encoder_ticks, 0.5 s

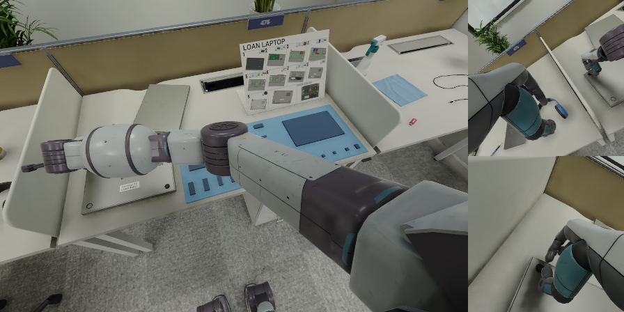R joints 79 -12 -85 65 17 -73 88, 702 394 787, 5 14 -99, 100 -2 5, 3, tips 24 41 133, 27 74 135, 9 56 79. L joints 89 114 -75 124 85 -43 15, 460 601 1065, 0 0 -100, -100 -1 0, 20, tips 21 -30 153, 22 -86 154, 9 -54 93. Torso joints 486. Base. Head -17 58. Camera 179 -19 1435, 51 -15 -85, -29 -96 0
2950,1913,1078,2793,2240,1213,3048,3,24,41,133,27,74,135,9,56,79,3056,3350,1196,3455,3012,1560,2222,20,21,-30,153,22,-86,154,9,-54,93,486,0,0,2048,1859,2705

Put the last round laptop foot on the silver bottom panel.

2962,2104,1060,3042,2285,1233,2975,7,24,39,133,26,78,135,9,54,92,3055,3350,1195,3455,3013,1561,2221,19,22,-30,153,22,-86,154,9,-54,93,486,0,0,2048,1860,2706
